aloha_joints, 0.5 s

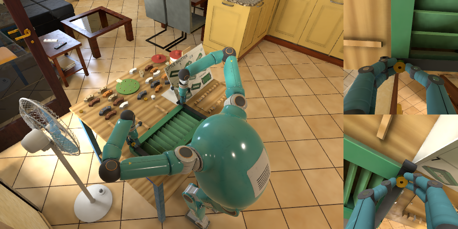R joints 145 78 -106 123 110 -75 127, 434 -185 78, 0 1 -100, 52 -86 -1, 14, tips 0 -16 145, 12 14 145, -12 16 146. L joints 122 91 -80 124 -75 87 -120, 433 263 78, -1 1 -100, -100 0 1, 15, tips 0 16 145, 12 -16 145, -12 -15 146. Torso joints 338. Base. Camera -205 659 1122, 44 -51 -74, -76 -66 0
[2.121, 1.589, -1.401, 2.158, -1.313, 1.524, -2.099, 0.12, 0.000, 0.016, 0.145, 0.012, -0.016, 0.145, -0.012, -0.015, 0.146, 2.538, 1.364, -1.857, 2.149, 1.915, -1.302, 2.213, 0.11, 0.000, -0.016, 0.145, 0.012, 0.014, 0.145, -0.012, 0.016, 0.146, 0.338, 0.000, 0.000, 0.000]

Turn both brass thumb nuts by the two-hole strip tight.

[2.119, 1.586, -1.395, 2.156, -1.312, 1.528, -2.148, 0.00, 0.000, 0.009, 0.142, 0.012, -0.011, 0.144, -0.012, -0.010, 0.144, 2.539, 1.368, -1.860, 2.150, 1.913, -1.301, 2.269, 0.00, 0.000, -0.010, 0.142, 0.012, 0.010, 0.144, -0.012, 0.010, 0.144, 0.338, 0.000, 0.000, 0.000]
